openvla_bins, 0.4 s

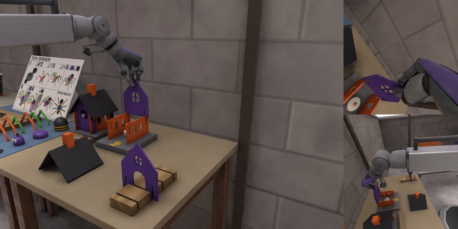R -139 -112 992, 30 95 13, 46 -26 85, 0, tips 16 41 122, 20 56 121, 3 55 123, -8 31 78, -18 32 71. Base. Camera 1192, -1 -95 -31

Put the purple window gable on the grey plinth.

128 142 133 128 128 128 0 128 128 128 128 128 128 128 128 128 128 128 128 128 128 128 128 128 128
